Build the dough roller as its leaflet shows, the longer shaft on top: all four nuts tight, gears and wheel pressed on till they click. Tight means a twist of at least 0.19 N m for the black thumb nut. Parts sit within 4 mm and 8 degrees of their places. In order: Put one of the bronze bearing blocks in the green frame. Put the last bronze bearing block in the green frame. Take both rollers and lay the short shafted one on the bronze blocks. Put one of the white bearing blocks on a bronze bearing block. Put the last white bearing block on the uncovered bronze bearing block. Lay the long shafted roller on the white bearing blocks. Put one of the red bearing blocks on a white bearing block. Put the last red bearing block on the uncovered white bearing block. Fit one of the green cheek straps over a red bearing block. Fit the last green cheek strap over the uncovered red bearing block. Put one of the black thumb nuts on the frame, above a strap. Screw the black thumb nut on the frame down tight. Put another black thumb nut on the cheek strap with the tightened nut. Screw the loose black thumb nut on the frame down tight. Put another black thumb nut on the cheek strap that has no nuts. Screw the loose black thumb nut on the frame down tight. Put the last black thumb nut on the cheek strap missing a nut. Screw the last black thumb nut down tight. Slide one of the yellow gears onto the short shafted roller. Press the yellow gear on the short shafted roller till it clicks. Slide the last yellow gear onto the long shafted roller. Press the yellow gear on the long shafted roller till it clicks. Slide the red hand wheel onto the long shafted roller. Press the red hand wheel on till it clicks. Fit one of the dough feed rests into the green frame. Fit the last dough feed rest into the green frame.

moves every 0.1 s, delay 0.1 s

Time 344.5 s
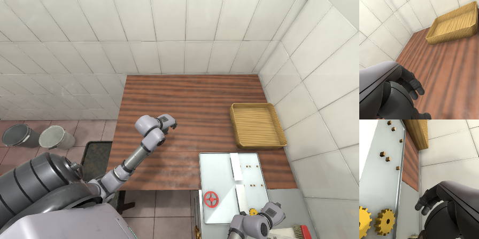C563 R622719225556575465562490578052t515513624i524581626m505580625r489540566l473537560e524656173 L489682330500600500431500427033t515477624i523429626m505429626r489460566l473463559e425654251 E543563

R499527501
R499518500
R500510500
R500504500
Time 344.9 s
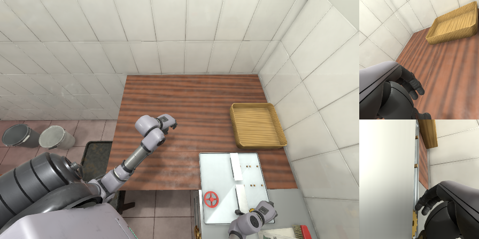C563 R621731225556575465562490578052t515513624i524581626m505580625r489540566l473537560e530656175 L489682330500600500431500427033t515477624i523429626m505429626r489460566l473463559e425654251 E543563

hold
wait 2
Rt501504500i500497500m500497500
Rt501506500i500495500m500495500
hold
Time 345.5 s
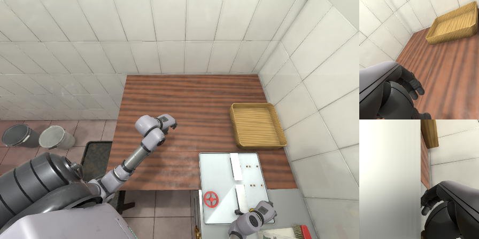C563 R621732225556575465562490578051t514514624i523580626m505579625r489540566l473537560e530656175 L489682330500600500431500427033t515477624i523429626m505429626r489460566l473463559e425654251 E543563

Rt501505500i500495500m500495500
Rt501504500i499494500m500496500
hold
Rt501505499i500496499l500500499
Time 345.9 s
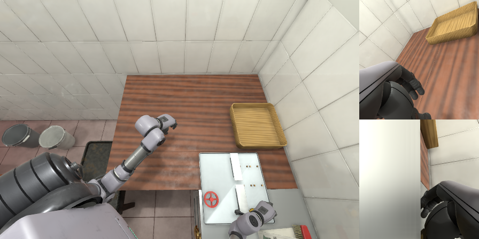C563 R621732225556575465562490578041t514519624i523576626m505573625r489540566l473537560e530656175 L489682330500600500431500427033t515477624i523429626m505429626r489460566l473463559e425654251 E543563

Rt502517497i499491498m500494498r500500498l500500498
Rt503528493i499486497m500488496r500500497l500500497
Rt503528492i499484497
Rt503524494i499483497m500490497r500500497l500500497
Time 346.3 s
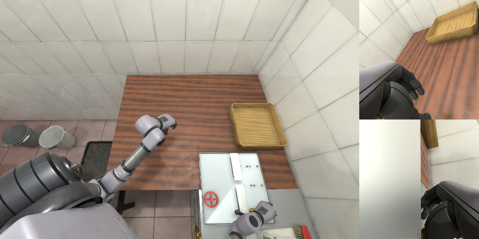C563 R621732225556575465562490578036t514522624i523576625m505570624r489540564l473537558e530656175 L489682330500600500431500427033t515477624i523429626m505429626r489460566l473463559e425654251 E543563

Rt503520495i499485497r500500497
R500501500t503517496i499487498m500492498l500500498
Rt502513497i499489498m500495498r500500497l500500498
Rt502509498i499492499m500497499l500501498
Rt502507499i499493499m500498499r500501497l500501498
